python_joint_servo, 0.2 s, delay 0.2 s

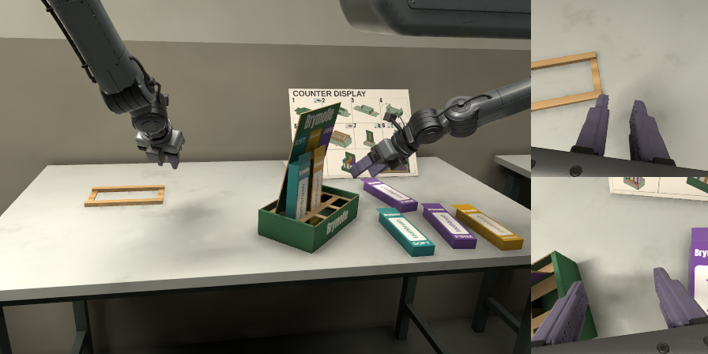R joints 30 48 -85 109 1 -34 -112, 402 -79 99, 52 46 -71, 50 -85 -19, 74. L joints 14 88 -73 112 13 -16 -116, 392 438 146, 68 -13 -72, -33 -93 -14, 26. Torso joints 578. Base. Camera -641 396 481, 92 -18 -34, -18 -98 3
right.servo_j([0.516, 0.837, -1.479, 1.910, 0.018, -0.587, -1.952])
right.gripper.move(0.074)
left.servo_j([0.238, 1.527, -1.270, 1.950, 0.226, -0.276, -2.019])
left.gripper.move(0.026)
torso.move(0.578)
base.move(0.000, 0.000, 0.000)

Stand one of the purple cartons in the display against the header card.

right.servo_j([0.673, 0.730, -1.328, 1.780, -0.659, -0.669, -1.460])
left.servo_j([0.238, 1.528, -1.270, 1.950, 0.225, -0.275, -2.019])
